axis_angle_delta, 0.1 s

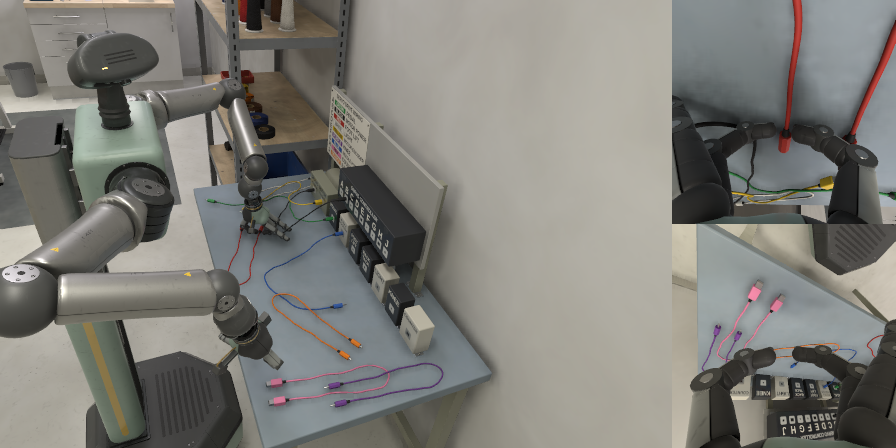R 265 -446 157, 28 26 -93, -52 85 8, 16, tips 0 -18 129, 23 102 129, 0 16 130, -23 103 129. L 432 190 1, 18 17 -97, -87 49 -7, 15, tips 0 17 127, 23 -103 129, 0 -16 130, -23 -101 130. Base. Camera 99 -1102 1020, 36 73 -59, 92 -39 8

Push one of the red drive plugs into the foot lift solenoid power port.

right position: 0.1 0.0 0.0; gripper: 1.6; thumb: 0.0 0.0 0.0; index: 0.0 -0.1 0.1; middle: 0.0 0.0 0.0; ring: 0.0 0.0 0.0
left position: 0.1 -0.1 0.1; rotation: -0.80 -0.38 0.46 0.2; gripper: 1.5; thumb: 0.0 0.1 0.1; index: 0.0 0.1 0.1; middle: 0.0 0.0 0.0; ring: 0.0 -0.2 -0.2
base: 0.0 0.0 0.0
